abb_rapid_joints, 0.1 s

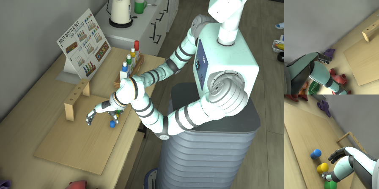R joints 17 19 -41 106 25 -91 72, 418 -86 852, 0 0 -100, 100 8 0, 35, tips 13 15 104, 20 63 105, 5 63 105. L joints 38 -10 16 125 61 -165 62, 454 215 1104, 0 0 -100, -100 0 0, 81, tips 13 10 103, 18 -89 104, 3 -89 105. Torso joints 346. Base. Camera 391 990 1926, -7 -75 -66, -100 2 7
T_ROB_R: MoveAbsJ [17.0,19.0,-40.6,105.8,25.3,-90.9,72.2], vmax, fine, tool0;
T_ROB_R: g_MoveTo 35.4;
T_ROB_R: Set_thumb [12.6,15.4,104.3];
T_ROB_R: Set_index [19.9,63.4,105.1];
T_ROB_R: Set_middle [5.4,63.4,105.3];
T_ROB_L: MoveAbsJ [38.2,-9.9,16.1,124.9,60.6,-164.8,61.6], vmax, fine, tool0;
T_ROB_L: g_MoveTo 80.6;
T_ROB_L: Set_thumb [12.8,10.3,103.3];
T_ROB_L: Set_index [17.8,-89.0,104.3];
T_ROB_L: Set_middle [3.5,-89.5,105.3];
Set_torso [346.0];
Set_base [0.0,0.0,0.0];

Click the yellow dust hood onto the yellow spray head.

T_ROB_R: MoveAbsJ [16.9,18.8,-42.1,102.6,22.7,-86.8,72.1], vmax, fine, tool0;
T_ROB_R: g_MoveTo 35.6;
T_ROB_R: Set_thumb [12.7,15.4,104.3];
T_ROB_R: Set_index [19.9,63.3,105.1];
